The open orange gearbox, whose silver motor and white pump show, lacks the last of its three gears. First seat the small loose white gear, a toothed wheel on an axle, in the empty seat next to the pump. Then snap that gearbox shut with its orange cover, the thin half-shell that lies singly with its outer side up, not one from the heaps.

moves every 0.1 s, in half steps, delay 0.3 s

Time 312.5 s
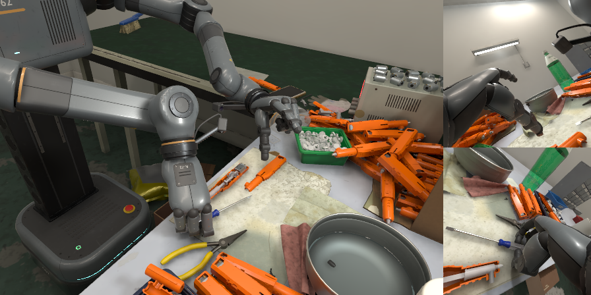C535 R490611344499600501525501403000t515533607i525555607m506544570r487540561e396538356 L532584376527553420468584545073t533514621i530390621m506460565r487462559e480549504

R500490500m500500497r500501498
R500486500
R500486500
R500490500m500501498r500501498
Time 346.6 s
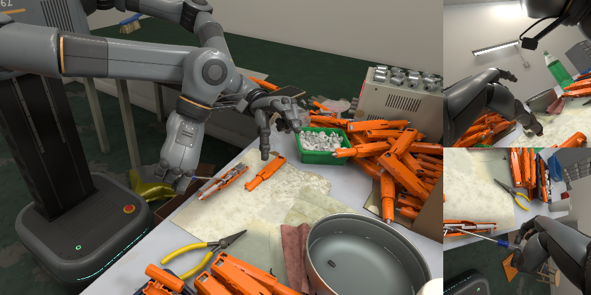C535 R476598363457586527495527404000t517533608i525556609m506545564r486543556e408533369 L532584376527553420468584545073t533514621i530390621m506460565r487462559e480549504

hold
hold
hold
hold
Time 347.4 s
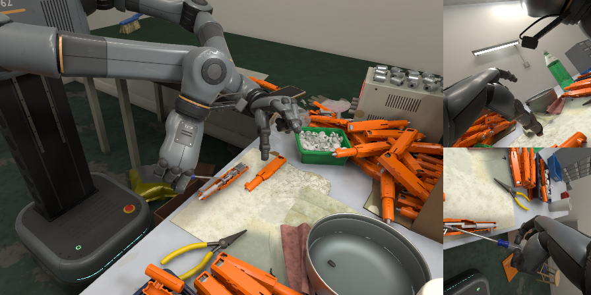C535 R476598364457586527495527404000t517533608i525556609m506545564r486543556e407533369 L532584376527553420468584545073t533514621i530390621m506460565r487462559e480549504

R500500500
R502502501
hold
hold
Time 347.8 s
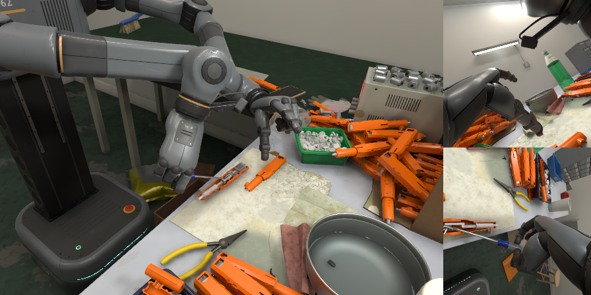C535 R476597364457586527495527404000t517533608i525556609m506545564r486543556e407533369 L532584376527553420468584545073t533514621i530390621m506460565r487462559e480549504

R500500500
hold
R502500501
hold
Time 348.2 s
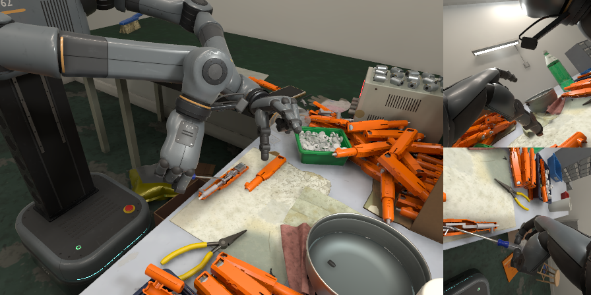C535 R476598364457586527495527404000t517533608i525556609m506545564r486543556e408534369 L532584376527553420468584545073t533514621i530390621m506460565r487462559e480549504

R499498502
hold
hold
hold
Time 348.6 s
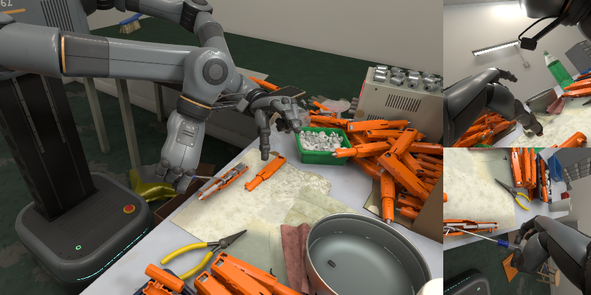C535 R477598364457586527495527404000t517533608i525556609m506545564r486543556e408534369 L532584376527553420468584545073t533514621i530390621m506460565r487462559e480549504

hold
hold
R500498500
hold
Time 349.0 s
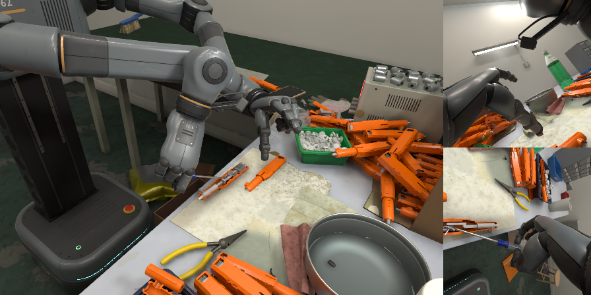C535 R477598364457586527495527404000t517533608i525556609m506545564r486543556e408533369 L532584376527553420468584545073t533514621i530390621m506460565r487462559e480549504

R500498500
R500498500
hold
R500498500
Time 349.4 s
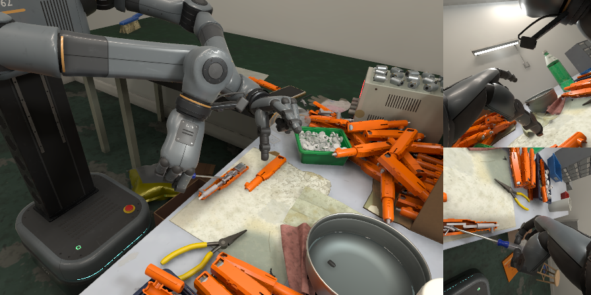C535 R477597364457586527495528404000t517533608i525556609m506545564r486543556e408533369 L532584376527553420468584545073t533514621i530390621m506460565r487462559e480549504

hold
hold
hold
hold
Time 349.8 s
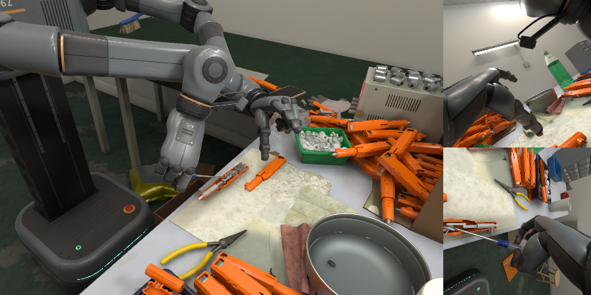C535 R477597364457586527495527404000t517533608i525556609m506545564r486543556e408533369 L532584376527553420468584545073t533514621i530390621m506460565r487462559e480549504

hold
hold
R498498499
hold
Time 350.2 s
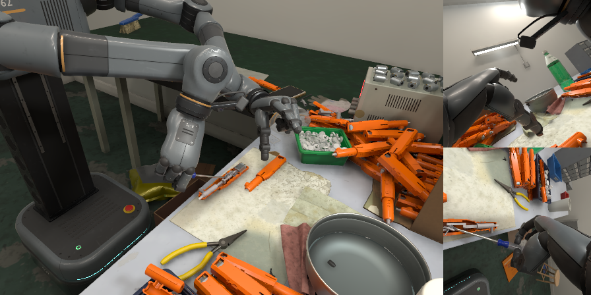C535 R477597364457586527495527404000t517533608i525556609m506545564r486543556e408533369 L532584376527553420468584545073t533514621i530390621m506460565r487462559e480549504

R501498498
R503500499
hold
hold
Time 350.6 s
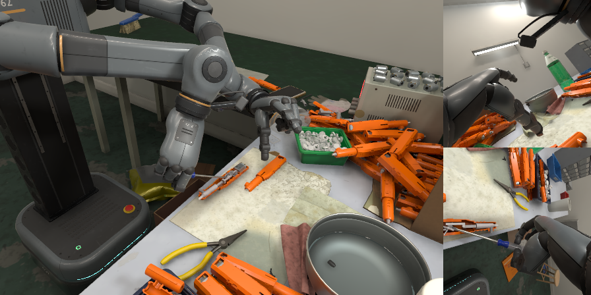C535 R476597364457586527495528404000t517533608i525556609m506545564r486543556e408533369 L532584376527553420468584545073t533514621i530390621m506460565r487462559e480549504

hold
hold
hold
hold
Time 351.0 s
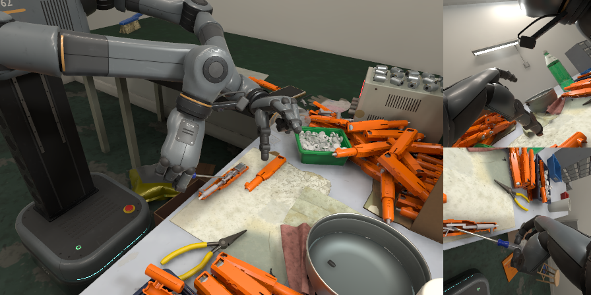C535 R477597364457586527495528404000t517533608i525556609m506545564r486543556e408533369 L532584376527553420468584545073t533514621i530390621m506460565r487462559e480549504

hold
R503500499
hold
hold
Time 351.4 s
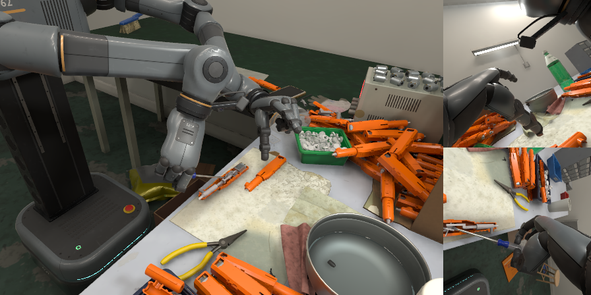C535 R477597364457586527495528404000t517533608i525556609m506545564r486543556e408533369 L532584376527553420468584545073t533514621i530390621m506460565r487462559e480549504

hold
hold
R502500501
hold
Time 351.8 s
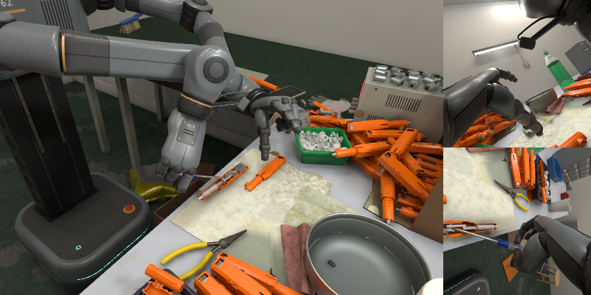C535 R477597364457586527495528404000t517533608i525556609m506545564r486543556e408533370 L532584376527553420468584545073t533514621i530390621m506460565r487462559e480549504

hold
hold
hold
hold
